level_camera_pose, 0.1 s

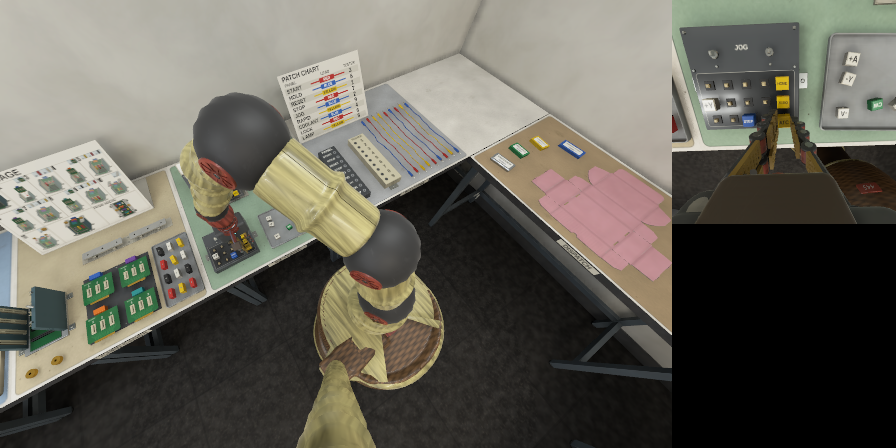R -331 817 327, 0 100 0, 85 0 52, 19. Camera 882, 0 89 45, 100 0 0
R417704332500600500585500552019

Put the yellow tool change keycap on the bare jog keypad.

R417706332500600500585500552034
